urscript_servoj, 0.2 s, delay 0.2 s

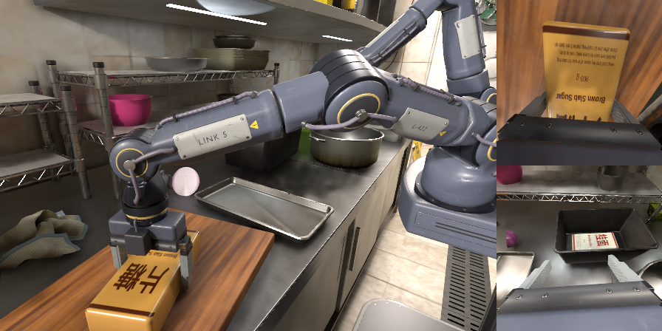R joints -56 37 -28 110 -89 24 103, 549 -13 235, 77 0 -64, 7 -99 8, 110. L joints 54 59 18 36 -31 73 -103, 466 677 49, -1 0 -100, -89 -46 0, 105. Torso joints 533. Camera 106 904 406, 55 -76 -35, -81 -59 2
servoj([-0.9739, 0.6536, -0.4945, 1.9206, -1.5537, 0.4118, 1.8063]) # right
rq_move(1) # right
servoj([0.9346, 1.0330, 0.3128, 0.6207, -0.5335, 1.2736, -1.8053]) # left
rq_move(12) # left
set_torso([0.533])

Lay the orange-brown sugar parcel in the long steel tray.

servoj([-0.9742, 0.6527, -0.4952, 1.9220, -1.5560, 0.4113, 1.8085]) # right
servoj([0.9316, 1.0154, 0.3130, 0.6297, -0.5313, 1.2827, -1.8024]) # left
rq_move(63) # left
